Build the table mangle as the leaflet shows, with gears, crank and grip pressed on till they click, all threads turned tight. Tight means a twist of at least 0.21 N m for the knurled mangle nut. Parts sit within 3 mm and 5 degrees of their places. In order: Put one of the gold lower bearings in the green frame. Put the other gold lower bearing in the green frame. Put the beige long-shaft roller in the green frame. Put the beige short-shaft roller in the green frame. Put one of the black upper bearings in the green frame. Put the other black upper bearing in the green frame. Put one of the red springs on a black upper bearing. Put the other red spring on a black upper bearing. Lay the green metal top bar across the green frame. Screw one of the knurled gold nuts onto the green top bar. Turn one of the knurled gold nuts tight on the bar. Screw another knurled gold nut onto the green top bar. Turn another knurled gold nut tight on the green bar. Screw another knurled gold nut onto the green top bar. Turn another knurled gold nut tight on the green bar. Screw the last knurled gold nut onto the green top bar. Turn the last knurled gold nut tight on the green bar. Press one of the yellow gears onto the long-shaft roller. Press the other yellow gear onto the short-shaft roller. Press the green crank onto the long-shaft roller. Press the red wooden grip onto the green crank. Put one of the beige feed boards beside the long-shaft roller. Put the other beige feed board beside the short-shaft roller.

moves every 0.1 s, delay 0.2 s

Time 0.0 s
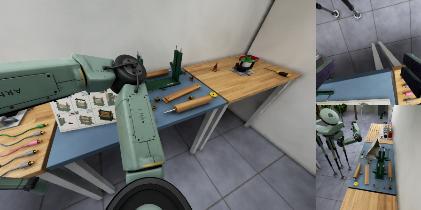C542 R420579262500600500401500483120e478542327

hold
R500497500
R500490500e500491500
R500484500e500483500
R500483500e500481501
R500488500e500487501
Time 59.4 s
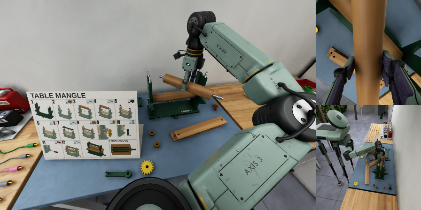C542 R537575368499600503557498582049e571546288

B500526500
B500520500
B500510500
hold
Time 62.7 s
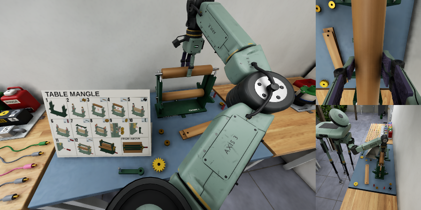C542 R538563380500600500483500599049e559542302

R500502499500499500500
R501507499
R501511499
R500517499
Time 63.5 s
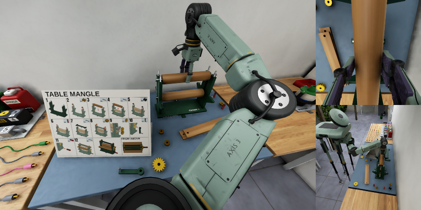C542 R538574380500600500482500598049e564547299

R500521499e506509499
R500512499e504507499
R500505499e502503499
Re500499500
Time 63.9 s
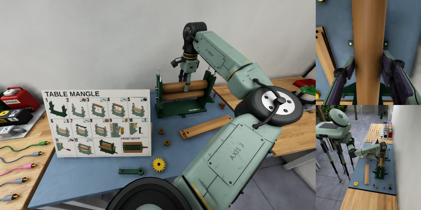C542 R538586380500600500482500598049e567551298

hold
hold
R501501500499500500515
hold
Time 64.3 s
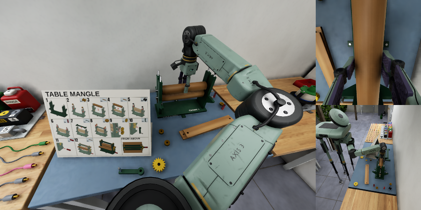C542 R538586380500600500482500598049e567550298

R500501500
hold
hold
hold
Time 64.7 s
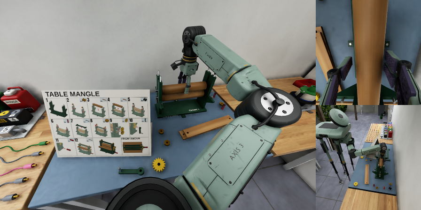C542 R538587380500600499482501598064e567551298

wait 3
R500496500
R500492500
R500486500
R499480500
R496473501501501501500
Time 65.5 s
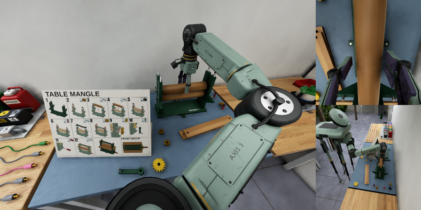C542 R538584380500600500482500598064e566549298

R492468504501502501480
R486462507500506502500
R478459508500510503500
R470464505500512503500
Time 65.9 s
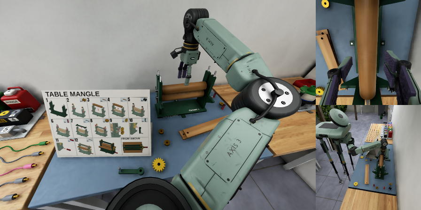C542 R535569382498600500487499599058e560542301

R462469501500513503500
R456477496499514502500
R450482492499514502500
R448488491499513503500
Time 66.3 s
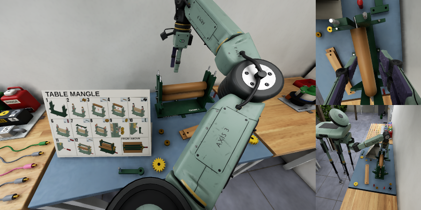C542 R518555382494600500507500600044e550535306

R447491491498514503500
R447498494498514502500
R446504496497514501500
R447509497497513501500
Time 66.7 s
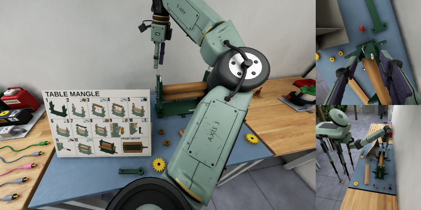C542 R495552379491600500528503596044e542531309

R445511497497513500500
R447511498496514499500e470505519
R446511498496514499500e467508520
R448513497496514498500
